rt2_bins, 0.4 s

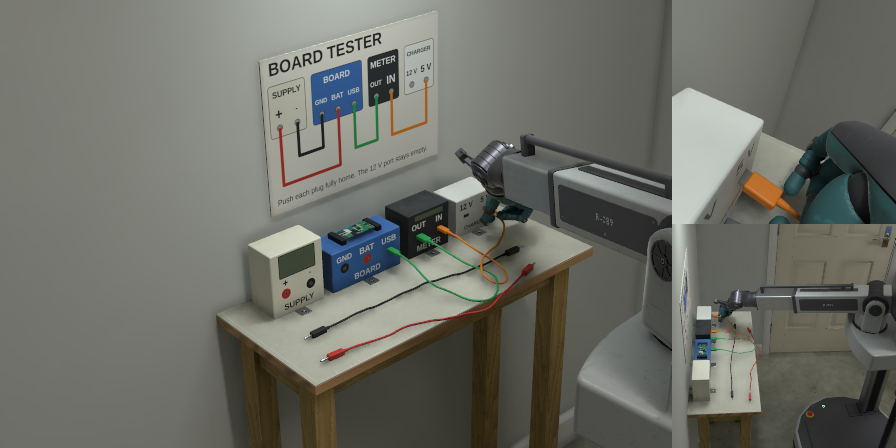R 707 -331 30, 36 2 -93, -6 -100 -5, 5, tips 17 30 104, 18 65 105, 6 36 87, -8 31 78, -18 32 70. Base. Camera -550 1185 1041, 67 -58 -46, -67 -74 -4

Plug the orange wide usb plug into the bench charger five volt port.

0 128 128 128 128 128 128 255 128 131 128 128 123 127 128 128 128 128 128 128 128 128 128 128 128 128
